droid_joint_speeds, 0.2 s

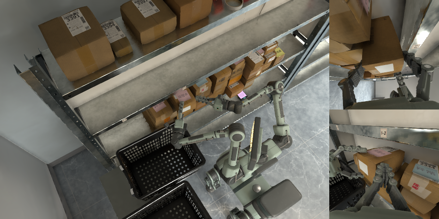R joints 124 20 -76 108 57 -62 80, 531 156 1272, 78 59 -19, 57 -81 -16, 0. L joints 159 -16 125 115 -70 -102 -21, 547 262 1236, 76 -64 -5, 7 0 100, 101. Torso joints 288. Camera -77 695 2669, 41 -21 -89, -51 -86 -4

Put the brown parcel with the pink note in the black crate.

[0.34, -0.32, 0.20, -0.44, 0.68, -0.50, 0.14, 1.00, 0.12, 0.14, -0.22, -0.52, -0.63, -0.21, 0.63, 0.20, 0.000]
